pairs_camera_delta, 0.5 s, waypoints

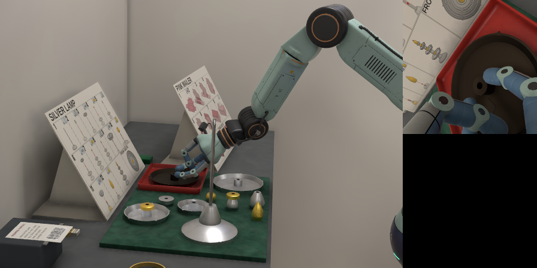R -69 94 1668, -85 50 15, 52 81 25, 38, tips 0 28 102, 23 13 147, -23 13 147. Base. Camera 601, 4 -96 -27

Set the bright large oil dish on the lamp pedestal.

position x=+150 y=-5 z=-17 rotation rx=-1.7 ry=+7.4 rz=+1.8 grip=+1 thumb thumb_x=+0 thumb_y=+0 thumb_z=-1 index index_x=+0 index_y=+0 index_z=+0 middle middle_x=+0 middle_y=+0 middle_z=+0 | base forward=+0 left=+0 turn_left=+0.0
